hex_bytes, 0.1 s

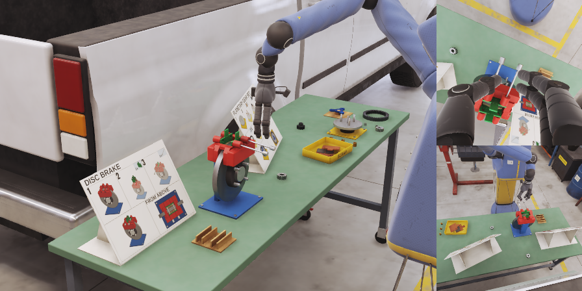R 161 795 2072, -1 100 -2, -25 -3 -97, 30, tips 0 -27 177, 15 26 178, -15 25 178. Base. Camera 1125, 0 38 92, 100 0 0

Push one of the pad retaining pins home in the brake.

8C98308148237ED863CDA800800800800800800800800800800800800
